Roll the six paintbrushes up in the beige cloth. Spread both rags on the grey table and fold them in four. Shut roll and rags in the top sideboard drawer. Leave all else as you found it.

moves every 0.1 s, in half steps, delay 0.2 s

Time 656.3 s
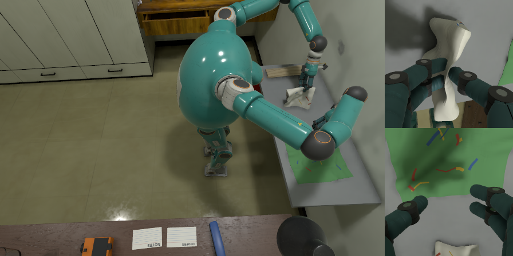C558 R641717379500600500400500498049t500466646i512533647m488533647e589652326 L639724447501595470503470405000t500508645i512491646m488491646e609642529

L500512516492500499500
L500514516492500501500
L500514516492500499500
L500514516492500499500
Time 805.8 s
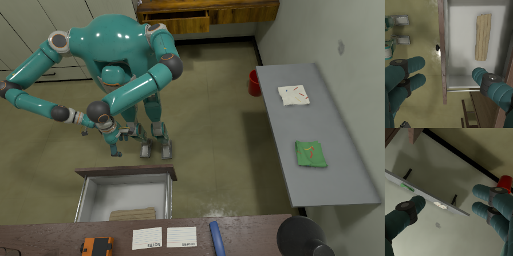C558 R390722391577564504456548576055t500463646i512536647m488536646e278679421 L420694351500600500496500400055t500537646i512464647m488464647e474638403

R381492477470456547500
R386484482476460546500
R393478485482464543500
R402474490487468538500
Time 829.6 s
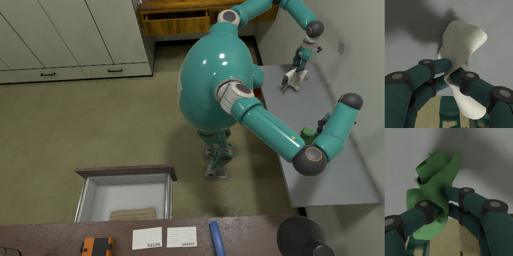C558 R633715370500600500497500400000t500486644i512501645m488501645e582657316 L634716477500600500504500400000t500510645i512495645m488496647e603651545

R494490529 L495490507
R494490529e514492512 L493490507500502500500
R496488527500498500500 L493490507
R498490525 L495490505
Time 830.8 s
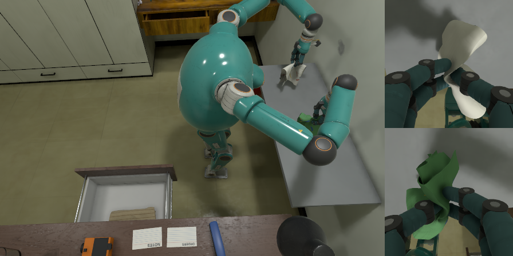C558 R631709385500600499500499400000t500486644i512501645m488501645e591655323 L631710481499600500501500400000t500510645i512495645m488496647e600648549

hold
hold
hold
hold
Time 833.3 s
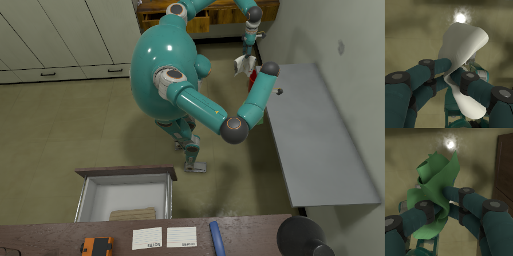C558 R566709407500600499500499400000t500486644i512501645m488501645e528655343 L566710502500600500501500400000t500510645i512495645m488496647e537648569

B496501499
B499499494
B498497487
B496495480
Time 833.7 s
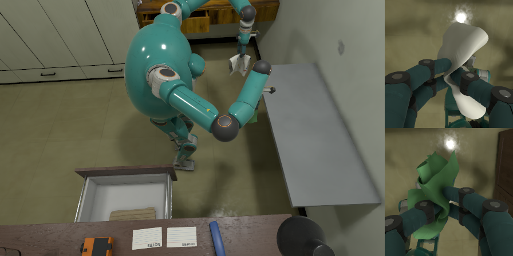C558 R561709408500600499500499400000t500486644i512501645m488501645e521655345 L561710503500600500501500400000t500510645i512495645m488496647e530648571

B494494474
B492492467
B491491460
B489490454
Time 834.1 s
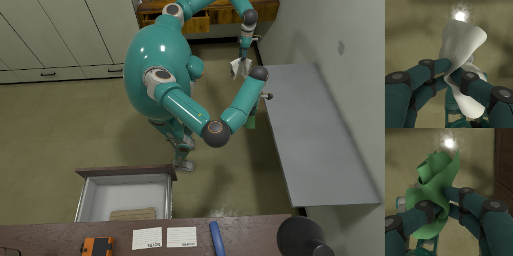C558 R555709399500600499493499400000t500486644i512501645m488501645e513655340 L562710494500600500494500400000t500510645i512495645m488496647e535648565

B488489449
B487487443
B486486438
B485485434
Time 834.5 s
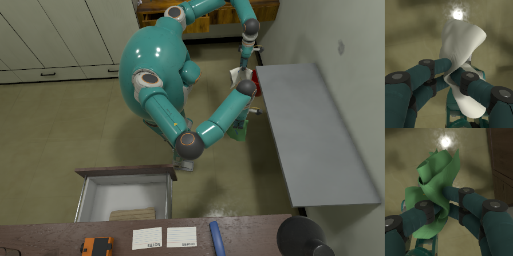C558 R540709381500600499479499402000t500486644i512501645m488501645e491655330 L560710474500600500480500402000t500510645i512495645m488496647e543648550

B484485430
B483484426
B482483423
B482483421
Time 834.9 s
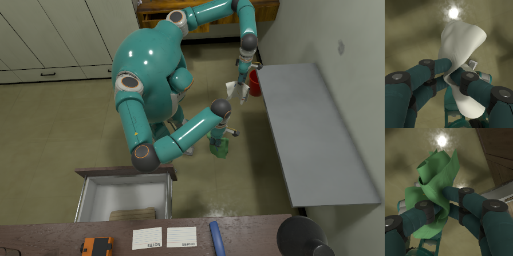C558 R514709360500600500459500409000t500486644i512501645m488501645e457655320 L553710446500600501460500408000t500510645i512495645m488496646e552648525

B482483419
B481482417
B481482416
B481482417
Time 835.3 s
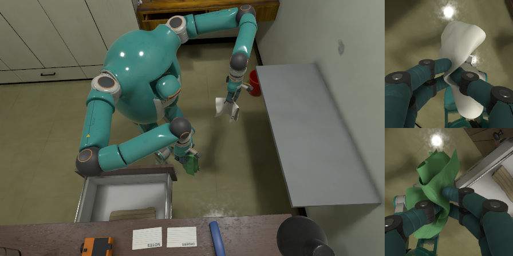C558 R479709342500600500438500421000t500486644i512501645m488501645e414655318 L538710417500600501439500421000t500510645i512495645m488496646e556648494

B481482417
B481482418
B481483419
B482483422
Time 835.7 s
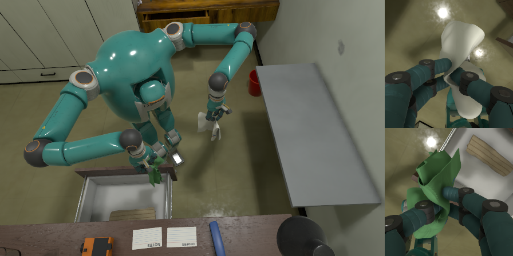C558 R439709334500600500420500440000t500487644i512501645m488501645e370655326 L515710391500600501421500439000t500510645i512495645m488496646e551648461

B483483425
B484484428
B485485432
B486486436
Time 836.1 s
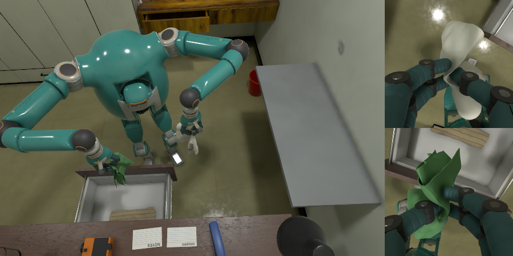C558 R400709335500600500408500460000t500487644i512500645m488501645e331655345 L488710373500600501409500459000t500509645i512495645m488496646e540648432

B486487441
B487488446
B489489452
B491491458
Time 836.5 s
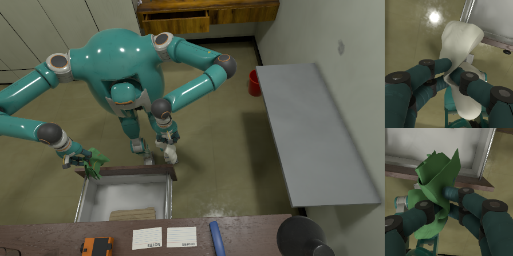C558 R371709343500600500402500478000t500487644i512500645m488501645e303655367 L463710364500600501403501477000t500509645i512495645m488496646e525648411

B492492464
L502500500 B494493470
B495495477
B497497484
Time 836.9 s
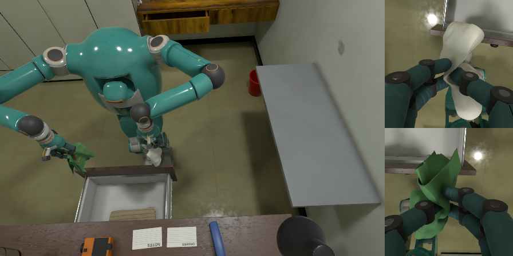C558 R352709351500600500400500490000t500487644i512500645m488501645e287655384 L447710360500600501401500489000t500509645i512495645m488496646e513648398

B498498491
hold
hold
hold
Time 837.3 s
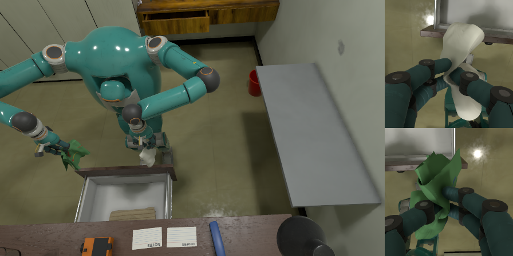C558 R346709355500600500400500495000t500487644i512500645m488501645e282655392 L441710359500600500400500494000t500509645i512495645m488496646e508648394

hold
hold
hold
hold
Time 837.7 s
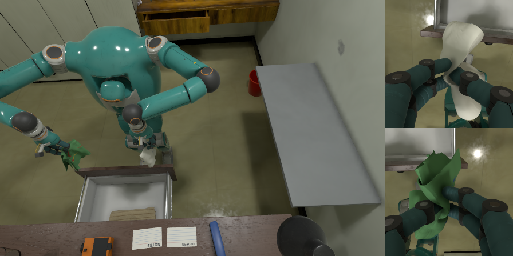C558 R347709354499600500400499495000t500487644i512500645m488501645e282655391 L442710359500600500400500494000t500509645i512495645m488496646e508648394

hold
hold
hold
hold
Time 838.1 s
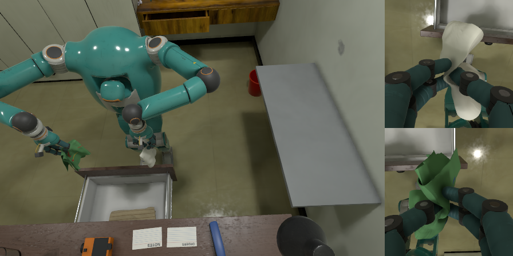C558 R347709354500600500400499495000t500487644i512500645m488501645e282655391 L442710359500600500400500494000t500509645i512495645m488496646e508648394

hold
hold
hold
hold
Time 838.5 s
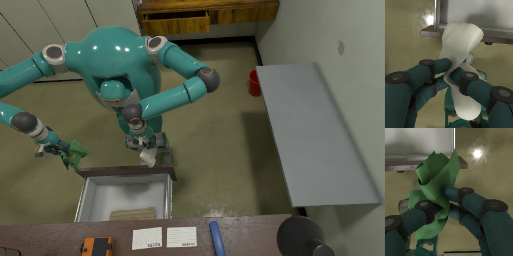C558 R347709354500600500400500495000t500487644i512500645m488501645e282655392 L442710359500600500400500494000t500509645i512495645m488496646e508648394

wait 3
R500498500 L500498500
hold
R500496500e496504496 L500498500e503504494
Re495510490 L500498500e507510489
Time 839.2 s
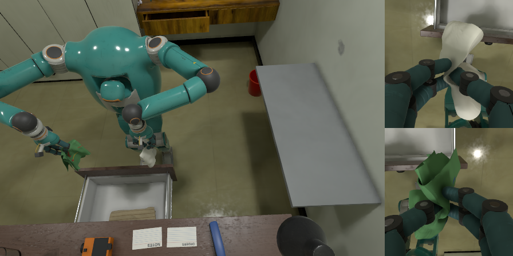C558 R347709354500600500400500495000t500487644i512500645m488501645e282655391 L442710359500600500400500494000t500509645i512495645m488496646e508648394

R500500500500500500500e493516489 Le509518487
Re493514489 Le509516487
Re495518486 L500494502e507520485
Re496524484 Le506526483
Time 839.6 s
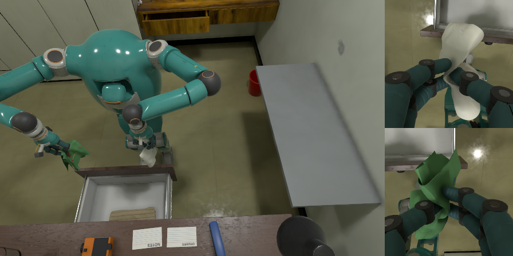C558 R347709354500600500400500495000t500487644i512500645m488501645e281657390 L441710359500600500400500494000t500509645i512495645m488496646e509650392

Re496526484 Le507526485
Re498530482 L502498500e504530483
Re500532482 L502498500e502532484
Re502534484 Le500534484
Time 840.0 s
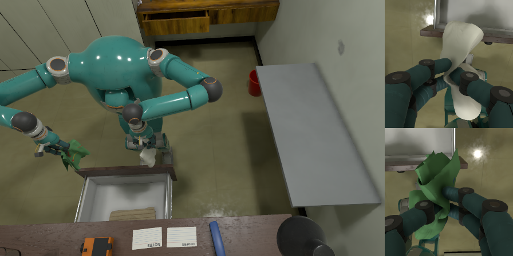C558 R347709354500600500400500495000t500487644i512500645m488501645e280662387 L441710359500600501400500493000t500509645i512495645m488496646e510656389

Re503532486 Le499532486
Re503526486 L500498500e499526488
Re505530485 Le497528490
R500502500e507534485 L500502500e497532488
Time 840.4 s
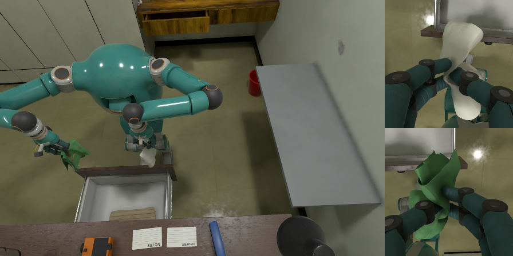C558 R347708355500600499400500495000t500487644i512500645m488501645e280670383 L441709359500600500400500493000t500509645i512495645m488496646e511663386

Re507530487 Le495528488
Re507522489 L500500500e495522492
Re509526487 Le495526492
Re509530485 Le493530491
